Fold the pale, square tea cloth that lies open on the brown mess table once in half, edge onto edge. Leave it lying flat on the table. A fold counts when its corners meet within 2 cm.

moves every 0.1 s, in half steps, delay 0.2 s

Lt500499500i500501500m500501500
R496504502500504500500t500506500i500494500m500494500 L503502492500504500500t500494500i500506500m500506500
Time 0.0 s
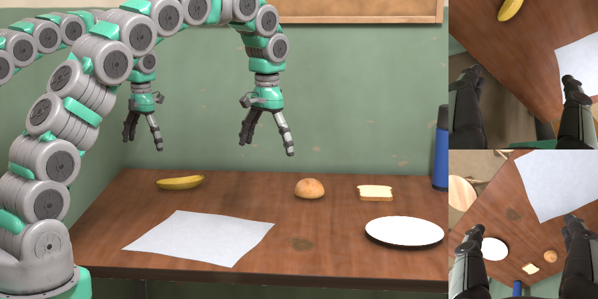C516 R528621678500600500431500572126t500425646i512574647m488574647e481533640 L442640763500600500569500428126t500575645i512426647m488426647e399553720

R490512505500512500500t500512500i500489500m500489500 L506504479500510500500t500488500i500512500m500512500
R483522507500518500500i500489500m500489500 L511508465500518500500t500488500i500512500m500512500
R477532510500524500500t500510499i500490499m500490499 L517510455500524500500t500490500i500511500m500511500
R475540510500528500500t500507500i500489500m500489500 L522512446500528500500t500493500i500511500m500511500
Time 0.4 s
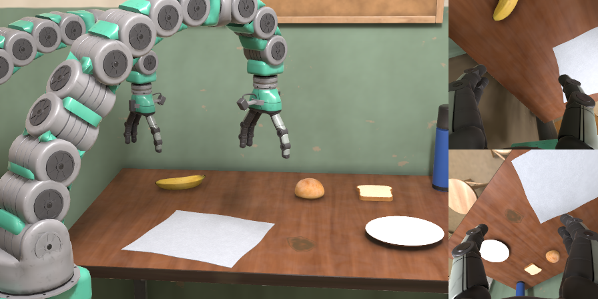C516 R526623680500600500437500578111t500435646i512564647m488564647e480533640 L443641759500600500563500423111t500565646i512437647m488437647e400552717

R477544510502530500500t500506500i500489500m500489500 L522516442500532500500t500495500i500511500m500511500
R479546510502532500500t500505500i500488500m500488500 L522518442500532500500t500495500i500511500m500511500
R479548508500532500500t500506500i500489500m500489500 L524518442500532500500t500494500i500511500m500511500
R481550508500532500500t500507500i500489500m500489500 L523522440500532500500t500493500i500511500m500511500
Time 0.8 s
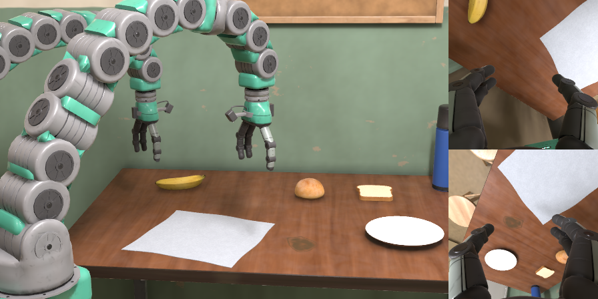C516 R521632682500600500456500590091t500443646i512552647m488552647e478536643 L448644746500600500544500410091t500557646i512449647m488449647e403550709

R483550507500532500500t500508500i500489500m500489500 L522524442500532500500t500492500i500511500m500511500
R485550507502532500500t500509500i500495500m500495500 L522524442500532500500t500491500i500505500m500505500
R486550505502532500500t500509500i500495500m500495500 L520528442500532500500t500491500i500504500m500504500
R486552505500532500500t500509500 L520532444500532500500t500491500i500502500m500502500
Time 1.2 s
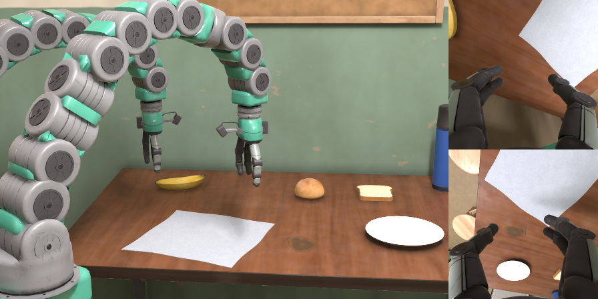C516 R516645684500600500482500598070t500453646i512540647m488540647e477540647 L453650732500600501518501402069t500547646i512461647m488461647e407550700

R490550507500532500500t500498500i500499500m500499500 L520534448500532500500t500502500
R490550505502532500500t500502499i500495499m500495499 L520534448500532500500t500498499i500505499m500505499
R490552503502532500500t500503500i500499500m500499500 L518538450500532500500t500498500i500501500m500501500
R490552503500532500500 L518542452500532500500
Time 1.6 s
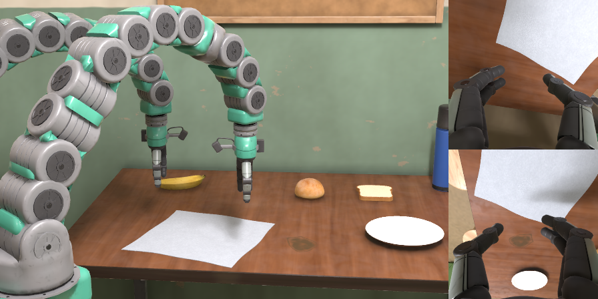C516 R514656685500600501507499600063t500456646i512536646m488536646e478546650 L458658720500600501493501400063t500544646i512464646m488464646e412553692

R490552503500532500500t500501500i500501500m500501500 L517546455498532500500t500499500i500499500m500499500
R492550503502530500500t500505499i500496499m500496499 L515544457498530500500t500495499i500504499m500504499
R494546504502528500500t500502500i500501500m500501500 L513542465500528498500t500498500i500499500m500499500
R496538502500524500500i500501500m500501500 L512536473502524498500t500498500i500499500m500499500
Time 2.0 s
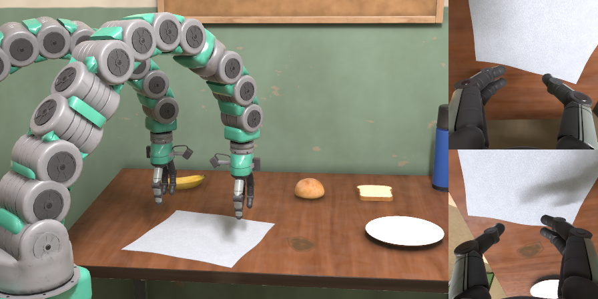C516 R512666685500600501527499596059t500460645i512536646m488536646e478553654 L461666712499600501473500404059t500540646i512464646m488464646e417558687

R496528500500518500500 L507528481500518500500
R498516500500510500500 L503518488500510500500
L502508494500504500500
hold
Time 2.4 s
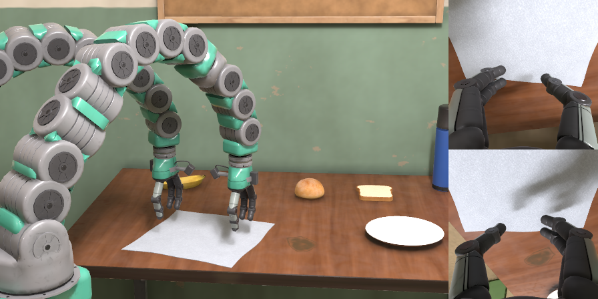C516 R512673686500600500540500591057t500462646i512537646m488537646e479557656 L462673707500600501460501409058t500538646i512463646m488463646e420562684

R500500502502500498500
hold
R500500500500500500500
R500512498 L500512502
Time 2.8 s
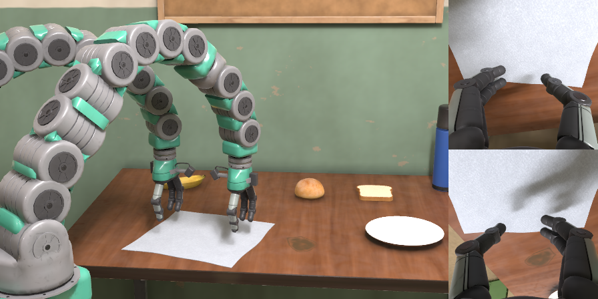C516 R512673686501600501541499591057t500462646i512537646m488537646e478557656 L462673707500600501459501409058t500538646i512463646m488463646e420562684

R500534500 L500532500
R500544500 L500544500
R500544498 L500544500
R498536498 L498538500
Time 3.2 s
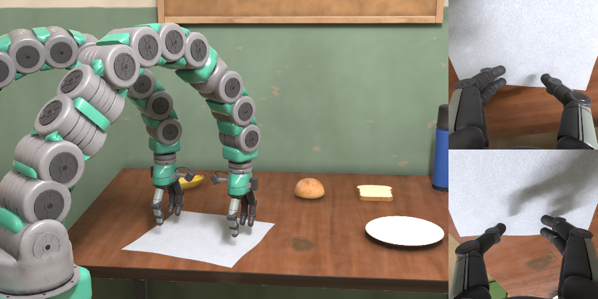C516 R512680686501600501541499591057t500462646i512537646m488537646e480561658 L463680707500600501459501409058t500538646i512463646m488463646e422566685

R498528500 L498528498
R500516500 L500516500
hold
hold
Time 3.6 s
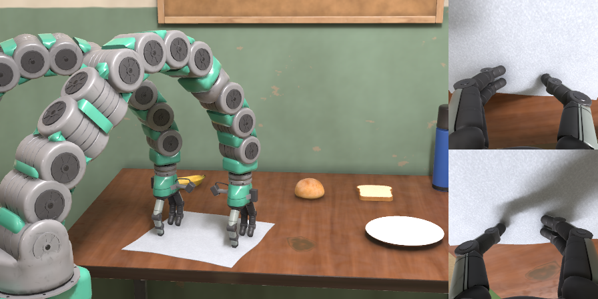C516 R512684686500600501541499591058t500462645i512537646m488537646e481565659 L463684707500600501459501409058t500539645i512463646m488463646e423569685

Li500500501m500500501
R502508498t500505500i500495500m500495500 L498508500t500495500i500505501m500505501
R504506498 L496506500
Li500505500
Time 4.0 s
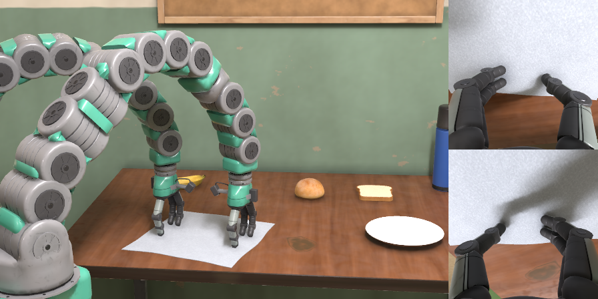C516 R512684686500600501541499591057t500462645i512536646m488536646e481565659 L463684707500600501459501409057t500539646i512464647m488464646e423569685

Rt500505500i500495500m500495500 Lt500495500i500505500m500505500
Rt500505500i500495500 Lt500495500i500506500m500505500
R502506498m500496500 Lt500495500m500505500
Rt500505500i500495500m500496500 Lt500495500i500505500m500505500
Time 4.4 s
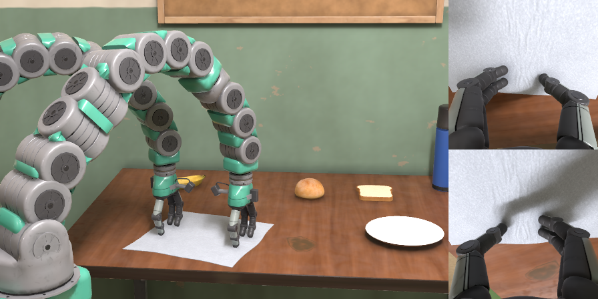C516 R512684686500600501541499591049t500465645i512531646m488532646e482565659 L462684707501600502459502409048t500533646i512468647m488467647e423569685

R504506500t500505500i500495500m500496500 L496506500t500495500i500505500m500505500
Rt500505500m500496500 Lt500495500i500506500m500505500
Rt500505500i500495500m500496500 Lt500495500m500505500
Rt500505500i500495500m500496500 Lt500495500i500506500m500505500
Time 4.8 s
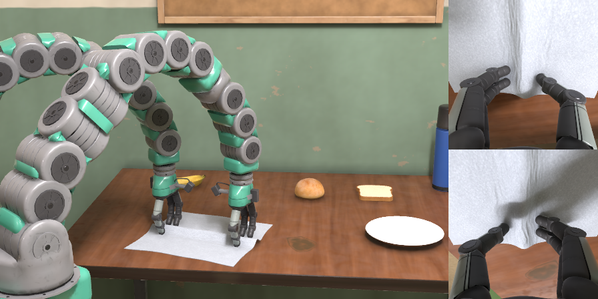C516 R512684686500600500541500591041t500469645i512526646m488528646e482565659 L462684707501600501459501409039t500529646i512472647m488471647e422569685

Rm500496500 Lt500495500i500505500m500505500
Rt500505500i500495500m500496500 Lt500495500i500505500m500505500
Rt500505500i500496500m500496500 Lt500494500i500505500m500505500
Ri500496500m500496500 Lt500494500i500505500m500505500
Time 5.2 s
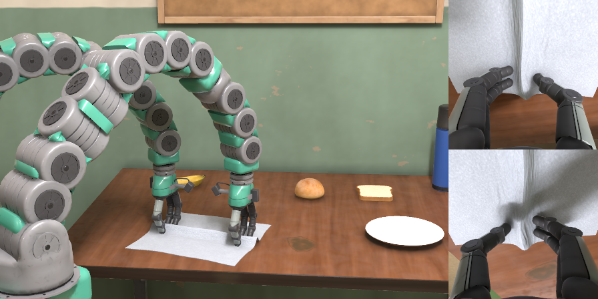C516 R512684686500600500541500591034t500472645i512522646m488524646e482565659 L462684707500600501459501409030t500524646i512477647m488476646e422569686

Rt500505500i500496500m500496500 L498506502t500494500i500505500m500505500
Ri500496500m500496500 Lt500494500i500505500m500504500
Rt500504500i500496500m500496500 Lt500494500i500505500m500504500
R502504500t500504500i500496500m500496500 Lt500494499i500505500m500504500
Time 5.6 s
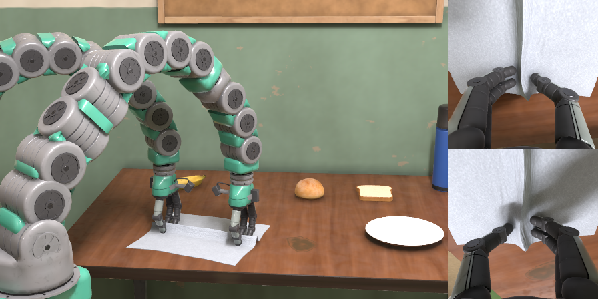C516 R512684686500600500541500591026t500476645i512518646m488520646e482565659 L462684707500600501459501409020t500519646i512482647m488482646e422569686

Rt500504500i500496500 Lt500494499i500505500m500504500
Rt500504500i500496500m500496500 Lt500494500i500505500m500504501
Rt500504500i500496500 L498504500t500495500i500505500m500504500
Rt500504500i500496500m500496500 Lt500495500i500505500m500504500
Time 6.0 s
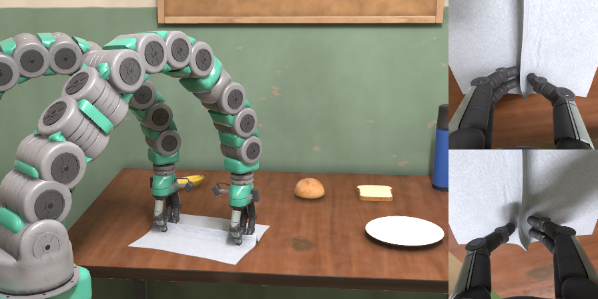C516 R512684686500600501541499591017t500480645i512513646m488515646e482565659 L462684707501600501459501409008t500512646i512487647m488486646e422569686

Rt500504500i500496500m500496500 Lt500495500i500505500m500505500
Rt500504500i500495500 Lt500495500i500505500
Rm500496500 Lt500494500i500506500m500505500
Rt500504500i500495500 Lt500493499i500506499m500505500
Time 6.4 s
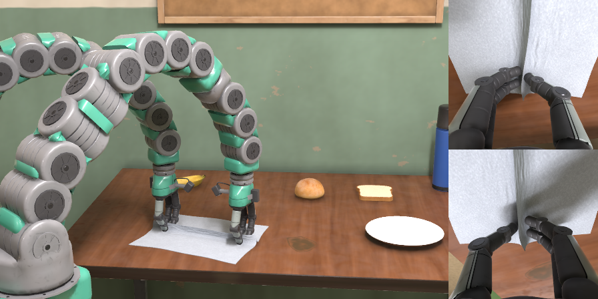C516 R512684686500600501541499591010t500483645i512509646m488512646e482565659 L462684707500600501459501409002t500509646i512490647m488490647e422569686

Ri500495500m500496500 Lt500498499i500502499m500506500
Rt500504500i500495500 Lm500507499
Ri500495500m500496501 Lt500492497i500506498m500506498
Rt500504501i500494500m500496501 Lt500485493i500511495m500509495
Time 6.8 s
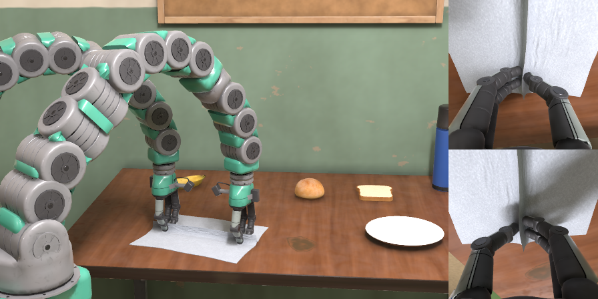C516 R512684686500600501541499591004t500486645i512506647m488508646e482565659 L462683707500600501459501409001t500509647i512490648m488491648e422569686

Rt500504500i500499499m500496500 Lt500479489i500516493m500514493
Rt500501500i500500499m500494500 Lt500478489m500515493
R500506498t500506498i500494498m500495498 Li500516493
Rt500512495i500489496m500490496
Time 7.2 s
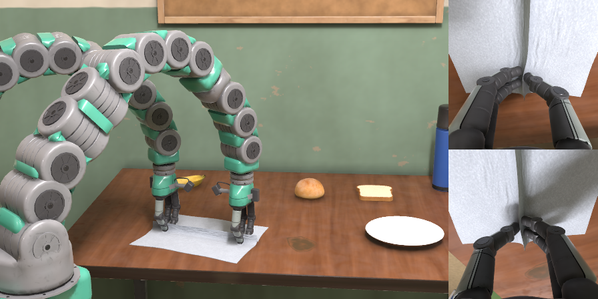C516 R512683686500600501541499591001t500487646i512505647m488506648e482565659 L462683707500600501459501409000t500508647i512491647m488491647e422569686

Rt500518491i500484493m500487493
Rt500519491i500484492m500486493
hold
hold
